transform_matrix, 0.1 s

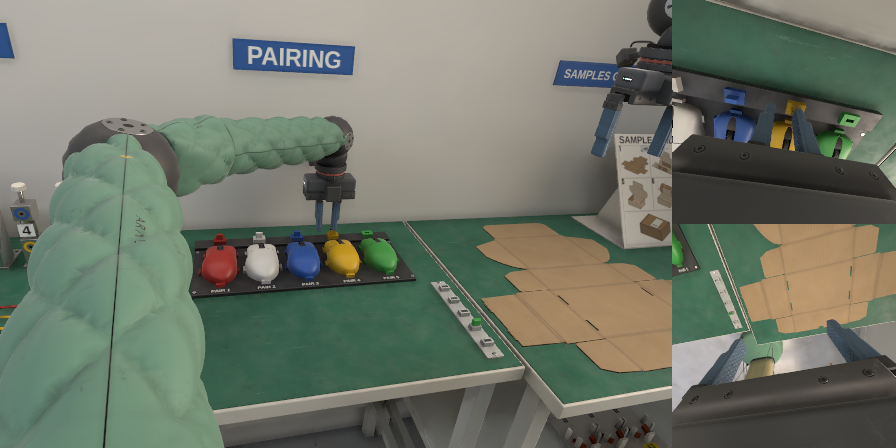R 644 -439 332, 0 0 -100, 0 -100 0, 110. L 973 -30 48, -1 0 -100, -3 -100 0, 25. Base. Camera 123 217 494, 85 -27 -45, -26 -96 8
right matrix: 1.000 0.001 -0.002 0.644 0.001 -1.000 0.002 -0.439 -0.002 -0.002 -1.000 0.332; gripper: 0.110
left matrix: 0.999 -0.030 -0.012 0.973 -0.030 -1.000 0.000 -0.030 -0.012 0.001 -1.000 0.048; gripper: 0.025
base: 0.000 0.000 0.000

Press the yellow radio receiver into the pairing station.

right matrix: 1.000 0.001 -0.003 0.645 0.001 -1.000 0.003 -0.439 -0.003 -0.003 -1.000 0.332
left matrix: 0.999 -0.031 -0.013 0.963 -0.031 -1.000 0.003 -0.036 -0.013 -0.003 -1.000 0.056
